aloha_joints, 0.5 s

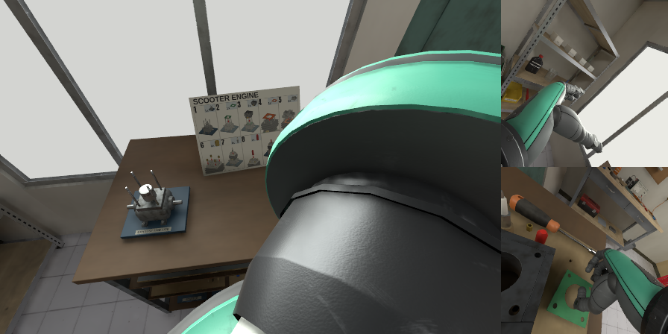R joints -46 -1 53 111 -2 -85 100, -67 -572 25, 1 -2 -100, -81 -58 0, 19, tips 17 23 107, 17 70 108, 6 44 75, -10 40 66, -22 39 60. L joints 4 21 51 130 75 -70 53, 402 387 519, 63 -77 -9, -78 -61 -14, 96, tips 15 12 123, 21 -106 124, 4 -106 125, -13 -107 122, -28 -104 102. Torso joints 445. Base. Head -54 48. Camera 47 -64 644, 39 -55 -74, -81 -58 0
[0.064, 0.361, 0.891, 2.271, 1.317, -1.221, 0.930, 1.00, 0.015, 0.012, 0.123, 0.021, -0.106, 0.124, 0.004, -0.106, 0.125, -0.013, -0.107, 0.122, -0.028, -0.104, 0.102, -0.804, -0.010, 0.925, 1.941, -0.034, -1.484, 1.747, 0.20, 0.017, 0.023, 0.107, 0.017, 0.070, 0.108, 0.006, 0.044, 0.075, -0.010, 0.040, 0.066, -0.022, 0.039, 0.060, 0.445, 0.000, 0.000, 0.000, -0.948, 0.830]

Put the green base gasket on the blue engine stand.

[0.064, 0.361, 0.891, 2.271, 1.317, -1.221, 0.930, 1.00, 0.015, 0.012, 0.123, 0.021, -0.106, 0.124, 0.004, -0.106, 0.125, -0.013, -0.107, 0.122, -0.028, -0.104, 0.102, -0.786, -0.008, 0.916, 1.904, -0.049, -1.465, 1.760, 0.20, 0.017, 0.023, 0.107, 0.016, 0.070, 0.108, 0.006, 0.044, 0.074, -0.010, 0.040, 0.066, -0.021, 0.039, 0.060, 0.445, 0.000, 0.000, 0.000, -0.948, 0.830]
